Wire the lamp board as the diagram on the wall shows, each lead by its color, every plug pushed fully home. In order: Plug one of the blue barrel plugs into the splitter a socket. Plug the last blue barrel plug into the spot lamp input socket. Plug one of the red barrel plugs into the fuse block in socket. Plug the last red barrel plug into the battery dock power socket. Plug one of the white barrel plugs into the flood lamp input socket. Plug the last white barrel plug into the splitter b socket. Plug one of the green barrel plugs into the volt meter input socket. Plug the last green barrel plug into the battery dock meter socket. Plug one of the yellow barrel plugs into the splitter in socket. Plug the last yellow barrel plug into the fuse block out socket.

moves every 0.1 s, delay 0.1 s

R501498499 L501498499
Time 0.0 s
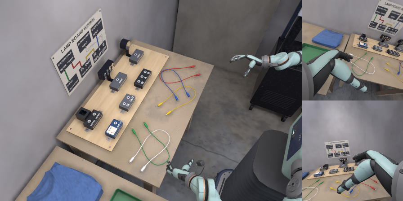C553 R610722468422550462443469576081t513490603i518589604m503590605e729717482 L531743352517558580595470501081t513510603i518411604m503411605e585732258

B502498500
B508494500
B515488500
B523482500
R498502507 L498500507 B530476500
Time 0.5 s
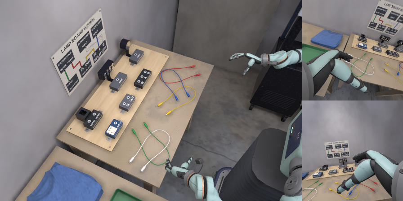C553 R609722470422550462443468576081t513490603i518589604m503590605e728717486 L530742354517558580595470501081t513510603i518411604m503411605e584732261

B536471500
B542467500
B547464500
B550461500
B551459500
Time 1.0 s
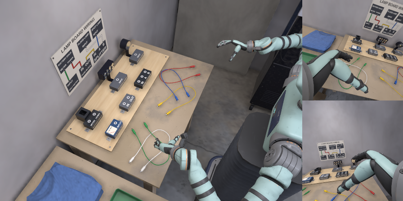C553 R596722498422550462443469576081t513490603i518589604m503590605e717717510 L517743382517558580595470501081t513510603i518411604m503411605e572732285

B553458500
R501499501 B553458500
B552458500
B550460500
B547463500
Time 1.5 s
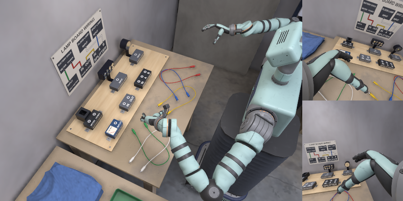C553 R580723532422550462443469576081t513490603i518589604m503590605e701717543 L501743416518558579595470501081t513510603i518411604m503411605e557732319

B542467500
B537471500
B531475500
B525480500
B517487500
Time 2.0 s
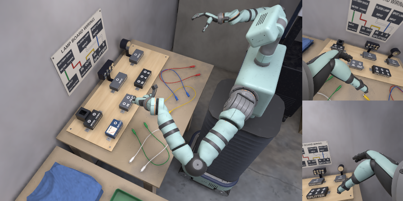C553 R569723557422550462443469576081t513490603i518589604m503590605e690717569 L490743441518558579595470501081t513510603i518411604m503411605e546732344

B509493500
hold
hold
hold
hold
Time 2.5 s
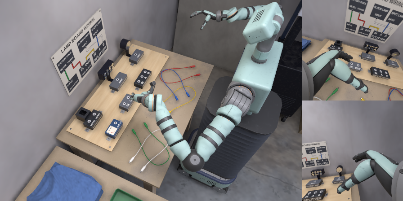C553 R568722559422550462443469576081t513490603i518589604m503590605e687717574 L489743444517558580595470501081t513510603i518411604m503411605e543732349

hold
hold
hold
hold
hold
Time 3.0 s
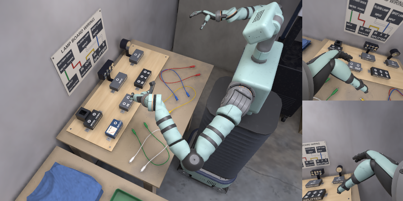C553 R568723560422550462443469576081t513490603i518589604m503590605e687717575 L488743444518558579595470501081t513510603i518411604m503411605e543732350

R501500499 L501500499e499496499
R500506500e499506500 L500507500e499492495
R500514501e501497500 L500515500e499492493
R500521501e501482499 L500521500e498496494
R500526500e497473498 L500525500e498500495
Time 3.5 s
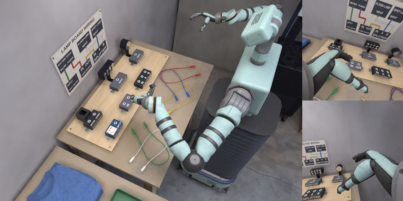C553 R568726560422550462443469576081t513490603i518589604m503590605e687717575 L488747444518558580595470501081t513510603i518411604m503411605e543730348

R500526499500500500500e493475497 L500524499500500500500e498503497
R499521498e492486497 L501520499e498504498
R498522500499500499500e492502499 L501519499e498504498
R497528502499500498500e492515502 L501520500e498503498
R496529503499500498500e492521503 L502518500e499501499
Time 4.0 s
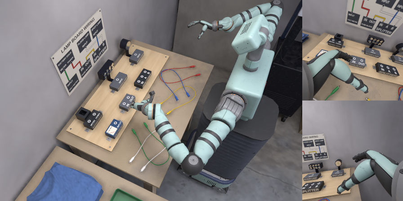C553 R566742561423551462442470576081t513490603i518589604m503590605e684709574 L488762444518558579595469501081t513510603i518411604m503411605e542732346

R497524502499500498500e495522502 L502513500e500496500
R499514501499500499500e499517500 L502506499e501489501
Re500507500 L502499499e500489500
L503497499
hold
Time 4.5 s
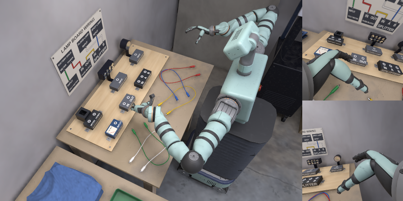C553 R565752562424552461442473577081t513490603i518589604m503590605e682718574 L488767444518558579595469501081t513510603i518411604m503411605e541728346

hold
L500500499
hold
R501499500i499500500m500490501
Ri497500500m500463490
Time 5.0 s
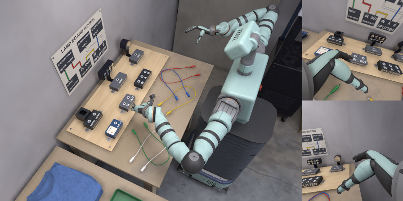C553 R565751561424552461442473577081t513490603i518589604m503589605e682717574 L488767444518558579595470501081t513510603i518411604m503411605e542728346

Ri496500500m501451469
Ri496500500m502463462
Rm501483471
hold
Rm500498494
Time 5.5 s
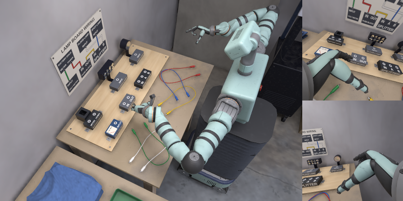C553 R565751561424552461442473577061t513490603i513588604m505537568e682717574 L488767444518558579595470501081t513510603i518411604m503411605e542728346

Rm500500496
L500494499499500501500
L497483498497501503500
L494475497494502506500
L492473497491503509500
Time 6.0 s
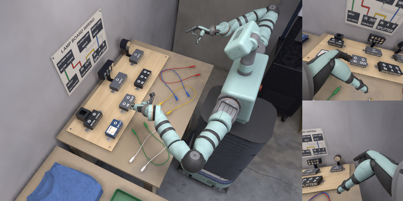C553 R565751561424552461442473577061t513489603i513588604m505537563e682717574 L487763443517561577596473501081t513510603i518411604m503411605e542726346

L490474496489504512500
L488478496488505513500
L485483495488504512500
L481491494490503510500
L481498494492503508500
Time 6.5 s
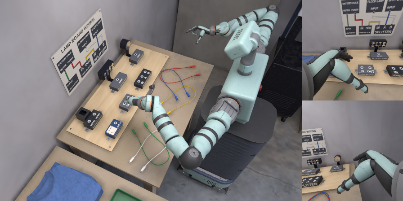C553 R565751561424552461442473577061t513489603i513588604m505537563e682717574 L479752441507579562600494497081t513510603i518411604m503411605e539724349

L483504494495502505500
L488506495498500503500
L495502497
L500499499
hold
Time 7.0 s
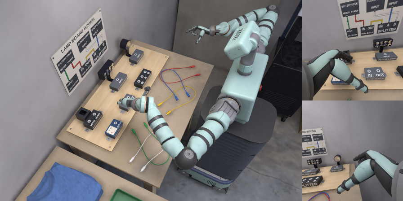C553 R565751561424552461442473577061t513489603i513588604m505537563e682717574 L472754439503583556600500495081t513510603i518411604m503411605e535729351

hold
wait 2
L501497499
L502497499
hold
hold
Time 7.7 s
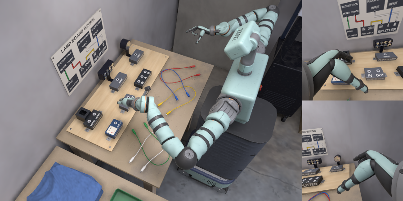C553 R565751561424552461442473577061t513489603i513588604m505537563e682717574 L472754439503582557600500495081t513510603i518411604m503411605e535729351

hold
R501499500
R501499502500501500500
R502498507501502500500
R503498512501504500500e503506499
R504498516501506501500e507513500
R504499520500507501500e506515500
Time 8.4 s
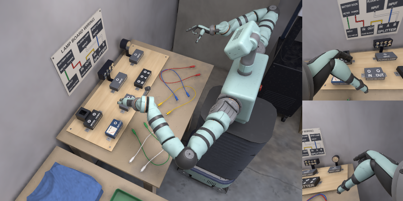C553 R565751565423552464444472578061t513489603i513588604m505537563e683718574 L472754439503582557600500495081t513510603i518411604m503411605e535728351

R505501524500508500500e506516499
R504504525499508500500e505520500
R503506525498508500500e504525501
R502508523497507499500e503531502
R499512519495505498500e497536504
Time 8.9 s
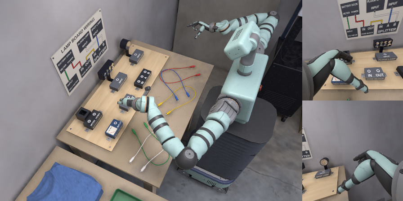C553 R567753578418551474456473586061t513489603i513588604m505537563e686729574 L472754439503582557600500496081t513510603i518411604m503411605e535729351

R494517513493503497500e491538506 Le499501500
R487520504492500497500e484541507
R479521494492495497500e476540509
R471521483491490496500e469539510
R466519471491486495500e461537510
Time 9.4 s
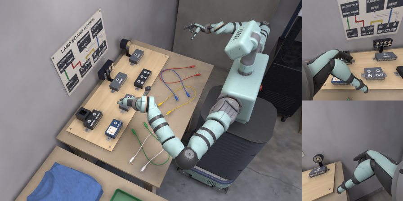C553 R561764582420552469456487589061t513489603i513588604m505537563e680751577 L473754439502583556600500496081t513510603i518411604m503411605e535729351

R461514458493481496500e454530511
R459510447495476497500e447526510
R460504438497473497500e442520509
R464498431499470497500e439511507
R471494426502468498500
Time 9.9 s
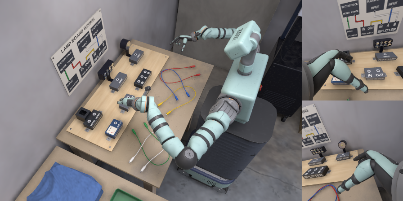C553 R540772557443552436426501567061t513489603i513588604m505537563e653767582 L472754439502583556600500496081t513510603i518411604m503411605e535729351

R478491425504468499500
R486490428505469500500e440492499
R493490433507470501500e445486497
R499491441508471501500e450482495
R504492449508474501500e456480493
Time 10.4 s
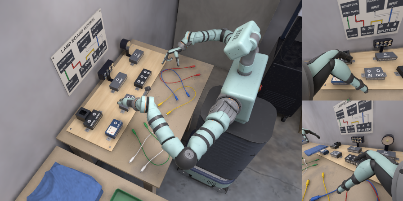C553 R530769517489559420401500514061t513489603i513588604m505537563e621765583 L472754439503583556600500496081t513510603i518411604m503411605e536728351

R506493457507478501500e462481492
R507495465506481501500e469482492
R508496473506485501500e475484493
R507497481505489501500e482488494
R505498488503492500500e488492495
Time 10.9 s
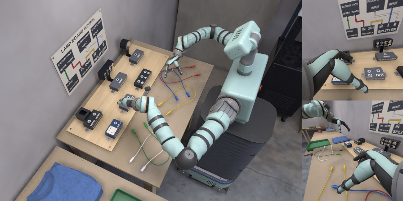C553 R533767494518570431404499474061t513489603i513588604m505537563e601755579 L472754438503582557600500496081t513510603i518411604m503411605e536728350

R503497495501496500500
hold
hold
hold
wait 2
R503498501
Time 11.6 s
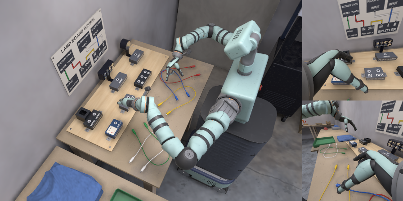C553 R534767491523572434406500466061t513489603i513588604m505537563e598752578 L472754438503582557600500496081t513510603i518411604m503411605e536728350

hold
hold
hold
R501488499t500504501i500496501
R502481498t500508501i500491497
R502495500t500511496i500488491
